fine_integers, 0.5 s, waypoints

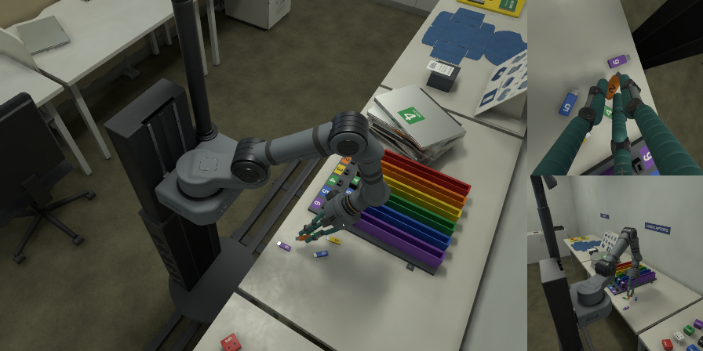R 385 112 77, -46 -33 -82, -75 -35 56, 21. Base. Camera 591 -477 1192, -33 51 -79, 84 54 0
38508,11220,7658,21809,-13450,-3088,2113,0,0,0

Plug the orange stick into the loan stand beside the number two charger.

37274,29571,9281,23933,-18379,953,17,1,11,0
